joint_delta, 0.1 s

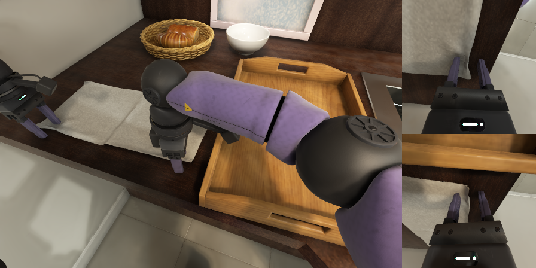R joints 93 -18 -90 63 -95 91 156, 335 148 14, 1 -3 -100, -96 -27 0, 34. L joints 52 75 -30 54 -94 100 -111, 314 473 14, 3 -24 -97, -100 -8 -1, 34. Torso joints 291. Camera 130 30 351, 63 22 -75, 34 -94 0

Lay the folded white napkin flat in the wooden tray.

R496493497480498496488487 L522484494480481506493487
